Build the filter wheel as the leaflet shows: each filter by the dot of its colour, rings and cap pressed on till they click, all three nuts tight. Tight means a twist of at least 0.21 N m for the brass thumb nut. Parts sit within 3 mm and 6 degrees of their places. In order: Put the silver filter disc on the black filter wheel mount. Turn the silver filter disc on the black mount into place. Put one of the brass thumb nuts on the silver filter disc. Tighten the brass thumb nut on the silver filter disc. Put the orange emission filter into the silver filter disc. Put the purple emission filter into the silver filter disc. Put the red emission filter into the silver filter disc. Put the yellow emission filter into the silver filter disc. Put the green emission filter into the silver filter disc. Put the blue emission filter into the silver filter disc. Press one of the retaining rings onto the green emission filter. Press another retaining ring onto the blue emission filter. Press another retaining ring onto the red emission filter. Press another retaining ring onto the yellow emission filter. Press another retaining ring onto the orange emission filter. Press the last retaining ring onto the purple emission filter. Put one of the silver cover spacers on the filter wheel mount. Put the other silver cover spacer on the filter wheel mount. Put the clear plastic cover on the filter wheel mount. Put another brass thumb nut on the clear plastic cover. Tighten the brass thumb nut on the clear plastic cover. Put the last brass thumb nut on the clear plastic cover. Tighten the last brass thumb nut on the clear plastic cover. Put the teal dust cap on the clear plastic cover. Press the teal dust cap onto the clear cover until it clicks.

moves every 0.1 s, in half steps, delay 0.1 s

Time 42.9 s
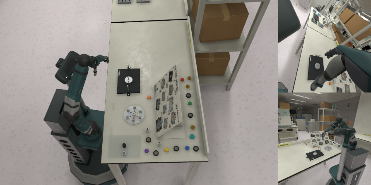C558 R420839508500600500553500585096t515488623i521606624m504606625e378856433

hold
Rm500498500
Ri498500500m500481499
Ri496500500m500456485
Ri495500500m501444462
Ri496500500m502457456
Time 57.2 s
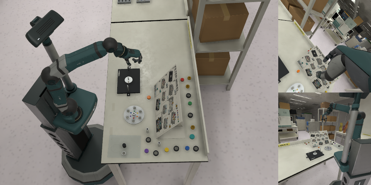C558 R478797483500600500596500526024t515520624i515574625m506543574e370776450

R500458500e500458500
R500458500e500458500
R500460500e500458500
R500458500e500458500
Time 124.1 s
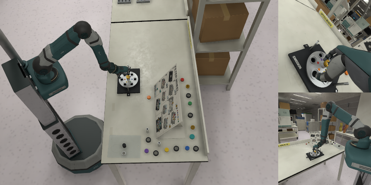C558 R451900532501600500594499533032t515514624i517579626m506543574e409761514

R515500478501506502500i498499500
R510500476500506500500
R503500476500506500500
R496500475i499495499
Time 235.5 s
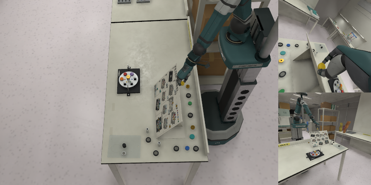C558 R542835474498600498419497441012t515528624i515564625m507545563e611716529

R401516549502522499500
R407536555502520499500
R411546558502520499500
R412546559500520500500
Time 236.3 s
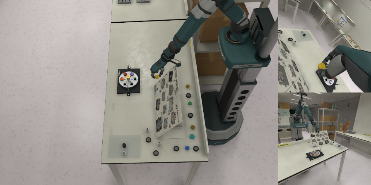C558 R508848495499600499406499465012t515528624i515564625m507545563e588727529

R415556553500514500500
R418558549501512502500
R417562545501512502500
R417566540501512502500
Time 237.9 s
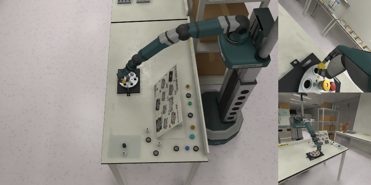C558 R451898519500600500401500487012t515528624i515564625m507545563e551796536

R500502500
hold
hold
hold
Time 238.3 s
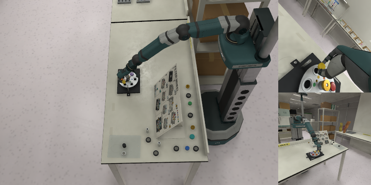C558 R451898519500600500401500487012t515528624i515564625m507545563e551796536

R504516503500500500500
R505532504
R503530505
R501518502
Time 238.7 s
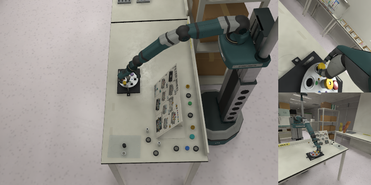C558 R451903520500600500401500487012t515528624i515564625m507545563e551799536

R502510499
R501508497
R502504499
R502502504
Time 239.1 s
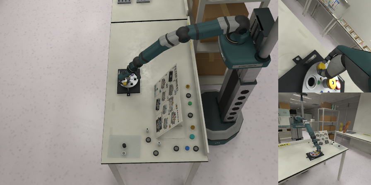C558 R452905520500600500401500487012t515528624i515564625m507545563e551801536

R500500504
R497502504
R496502500
R496502497
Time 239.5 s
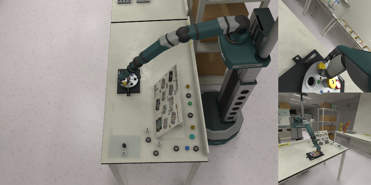C558 R451905520500600500401500487012t515528624i515564625m507545563e551801537

R500502496
hold
R502504499t500511497i501491498
R501504502
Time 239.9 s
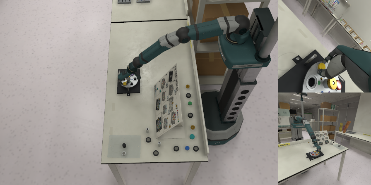C558 R451905520500600500401500487012t515527624i515564625m507545563e551802536

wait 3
Rt500505499i501495499
Rt500501500i500501500
Rt500498500i500502500
Rt500496500i500504500
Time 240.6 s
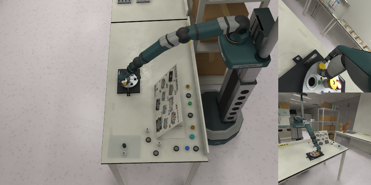C558 R451905520500600500401500487013t514528624i515565626m507545563e551802536

Rt500496500i500504500
Rt500496500
Ri500503500
Rt500499500i500503500
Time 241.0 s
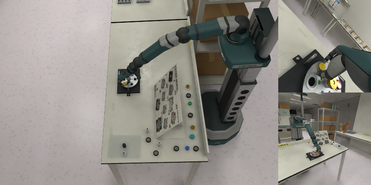C558 R451906520500600500401500487018t514524624i515569625m507545563e551802536

hold
Rt500501500
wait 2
R516462496i499502500
R535424488500498500500t501500500i500503500m500499503
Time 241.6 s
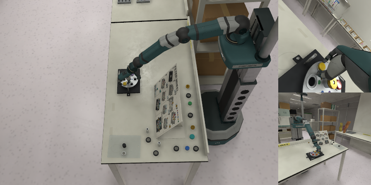C558 R452906520500600500401500487020t514523624i515571625m507545563e551802536

R558408480500496500500t501499500i500501500m500499507
R579422473501494497500t500498500m500499508
R586428469501492497500t500498500m500499507
R588430468501492497500m500500505
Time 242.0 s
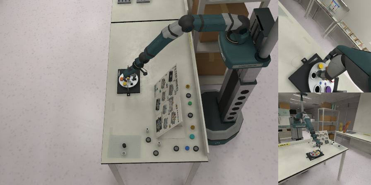C558 R464888515499600500401499484021t515522624i515573625m507544570e553777534

R588430468501492497500
R588430468501492497500t500499500i500501500m500500502
R587430467500490500500
R587430467501490497500t500498500
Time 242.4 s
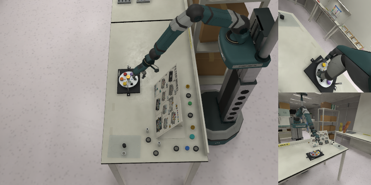C558 R482873509499600500402499478022t515521624i515573625m507543573e562755531

R588432466501490497500
R587432464501488497500
R588434461501488497500
R589436459501488497500
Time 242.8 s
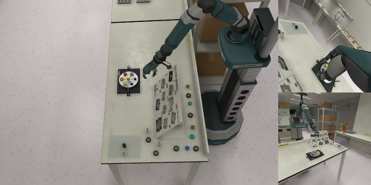C558 R502858501499600500405499469024t515520624i515574625m507543574e579734529

R592440455501486497500
R591442450502484495500
R592446448502482495500
R594452447503480496500
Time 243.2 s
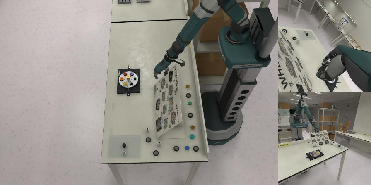C558 R518847493501600501408501460024t515520624i515574625m507543574e591725529

R597458448501480497500
R602464449501480497500
R607474453499478498500
R610486459498476501500
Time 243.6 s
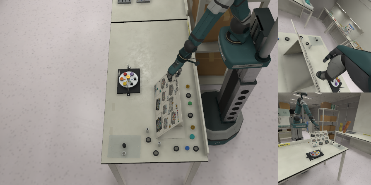C558 R541838482501600501416502445024t515520624i515574625m507543574e609716530

R609510466496478502500
R604538473496480502500
R582570483496484502500
R559592491498488501500
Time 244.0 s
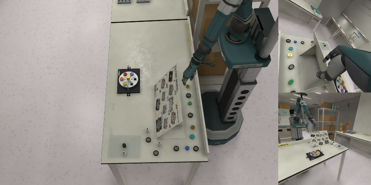C558 R559843477499600500424499435024t515520624i515574625m507543574e614715530

R538606498
R524612503
R515614508
R512612509
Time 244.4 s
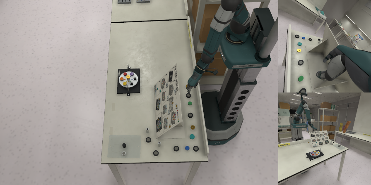C558 R566868477499600499427499432024t515520624i515574625m507543574e596729511

R509612509502500499500
R507612510
R507612508
R504606507
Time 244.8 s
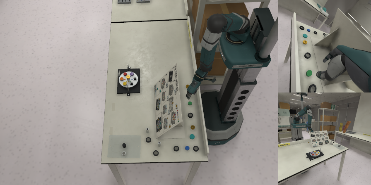C558 R567889479500600500427500432024t515520624i515574625m507543574e585745500

R502566504
R501524502
hold
hold
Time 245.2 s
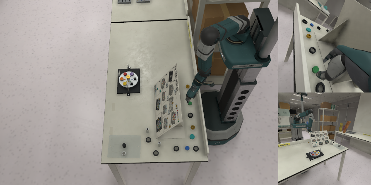C558 R568901480500600500427500432024t515520624i515574625m507543574e578760494

hold
hold
hold
R498524501
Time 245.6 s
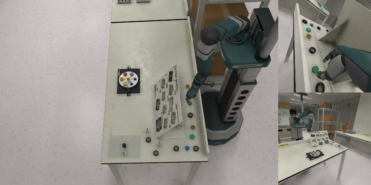C558 R568901480500600500427500432024t515520624i515574625m507543574e578760494

R497546499
R496548497
R499536498
R501526502
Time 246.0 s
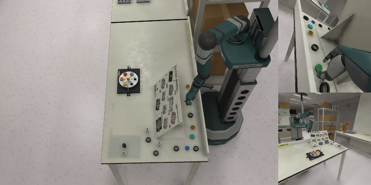C558 R567909479500600500427500432024t515520624i515574625m507543574e576768493

R501518502
R500510500
hold
hold
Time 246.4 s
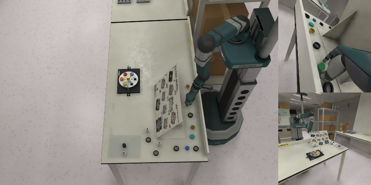C558 R567912479500600500427500432024t515520624i515574625m507543574e575772492

Rt500505500i500495500
hold
Ri500495500
Rt500504500i500495500
Rt500503500i500495500
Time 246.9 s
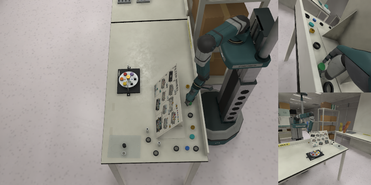C558 R567912479500600500427500432017t515524624i515569625m507543574e575772492

Rt500503500i500495500
Rt500504500i500495500
Rt500502500i500497499
Rt501506499i501494498m500500498
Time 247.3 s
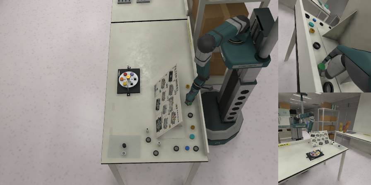C558 R567912479500600500427500432013t515526625i515565626m507543574e575772492

Rt501510498i502490497m500500497
Rt501510497
Rt501511497i501490497m500500497
Rm500500497
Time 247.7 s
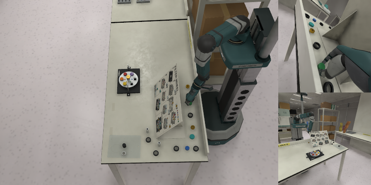C558 R567912479500600500427500432012t515527624i516564625m507543571e575772492

Rm500500497
Rm500500497
R500492500
R498454501500502500500m500500497
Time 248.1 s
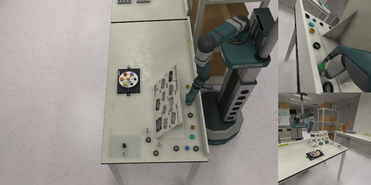C558 R567912479500600500427500432012t515527624i515564625m507543568e575772492

R497414504
R496392505502502499500m500500497
R494390506503502496500
R489390506503504496500
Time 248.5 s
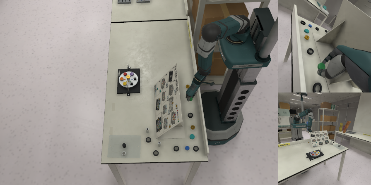C558 R567894480500600500426500433012t515527624i515564625m507543564e579756496

R489390506503504496500m500501499
R489390506
R488392507504504498500
R486392508503504496500
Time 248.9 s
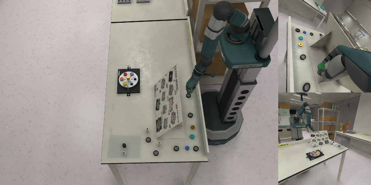C558 R564868481502600502424503435012t515527624i515564625m507544563e596728513

R482392510503506496500
R474394512502506499500
R466398516502508499500
R448412521500514500500
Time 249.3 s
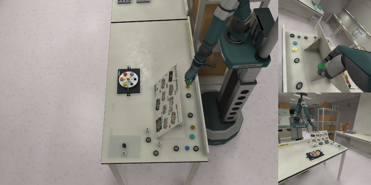C558 R560846484504600503421505439012t515527624i515564625m507544563e612715529

R429430529498518501500
R411462537497522504500
R399490541498522505500
R396512543498522505500
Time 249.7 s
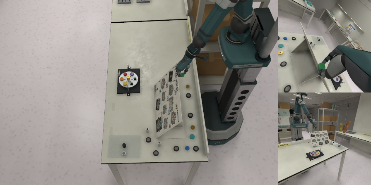C558 R546836489502600501414502450012t515527624i515564625m507544563e615713535

R397524545499520503500
R399534544499520503500
R402542542499518503500
R406552540501514502500
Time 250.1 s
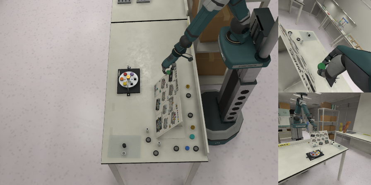C558 R525841498501600500407501463012t515527624i515564625m507544563e602718533

R408562536501512502500
R412568534499512503500
R415570532499512503500
R420572532499510503500
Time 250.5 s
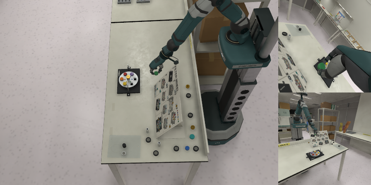C558 R506854505501600500404501472012t515527624i515564625m507544563e585728532

R420576530501510502500
R422578529501508502500
R422580529499508503500
R424580528499508503500
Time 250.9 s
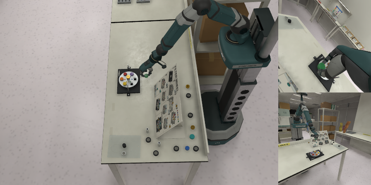C558 R490869511501600500402501478012t515527624i515564625m507544563e570743532

R424580528499508503500
R425580525501506502500
R425580525501506502500
R429584525499506503500
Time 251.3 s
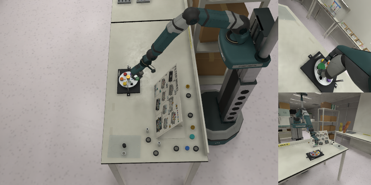C558 R472887517501600500401501484012t515527624i515564625m507544563e556767534

R439580522499506503500
R464554513
hold
R500504500
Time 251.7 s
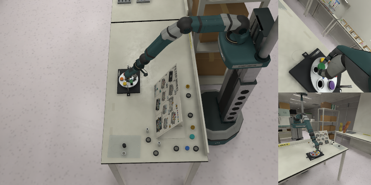C558 R463898520501600500401501487012t515527624i515564625m507544563e552782536

hold
hold
hold
hold
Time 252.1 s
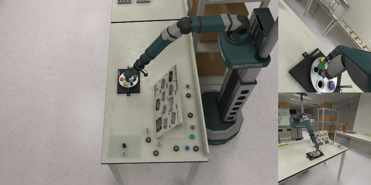C558 R463898520500600500401500487012t515527624i515564625m507544563e552782536

hold
R500516500
R501532502
R503532501
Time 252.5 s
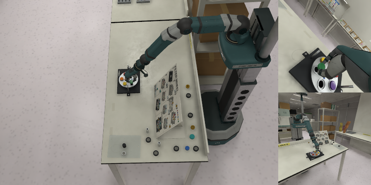C558 R464901520500600500401500487012t515527624i515564625m507544563e552785536

R500520500
R501510497
R501506497
R503504501
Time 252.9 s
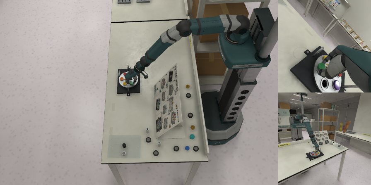C558 R464904520500600500401500487012t515527624i515564625m507544563e551787536

R504502503
R500502504
R497502504
R496502500
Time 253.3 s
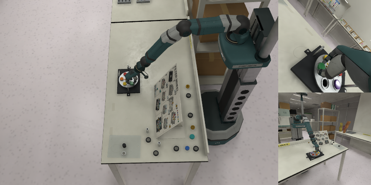C558 R464905520500600500401500487012t515527624i515564625m507544563e551788536

R496502497
R500502496
R503502496
R502502499
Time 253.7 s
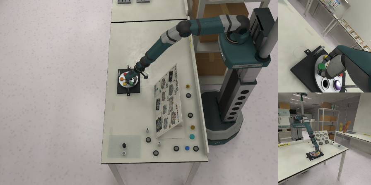C558 R464905520500600500401500487012t515527624i515564625m507544563e551788536

R501504502
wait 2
Rt500508498i501493498
Rt500503500i500498500
Rt500499500i500501500
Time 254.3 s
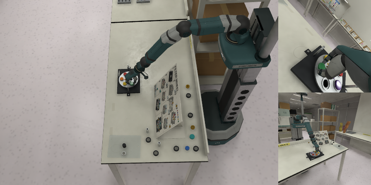C558 R464906520500600500401500487012t515527624i515564625m507544563e551788536

Rt500497500i500503500
Rt500496500i500503500
hold
Ri500502500
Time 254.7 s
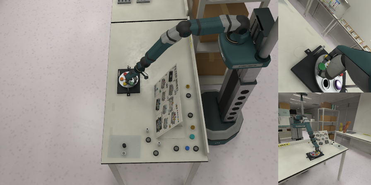C558 R464906520500600500401500487016t514524624i515567625m507544563e551788536

hold
hold
Rt501499500
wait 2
R508462486501496502500t500498500i500501500
R522426470504490503500t500496500i500504500m500500502
R538414448506482503500t500498500m500499506
